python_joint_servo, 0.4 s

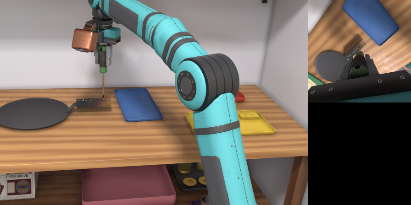R joints -36 22 62 -1 95 -128, 720 478 200, 3 0 -100, -28 -96 -1, 32. Camera -545 247 636, 91 3 -42, 6 -100 6
arm.servo_j([-0.632, 0.385, 1.077, -0.019, 1.652, -2.231])
arm.gripper.move(0.032)

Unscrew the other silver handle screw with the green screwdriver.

arm.servo_j([-0.628, 0.387, 1.055, -0.006, 1.668, -2.742])
arm.gripper.move(0.022)
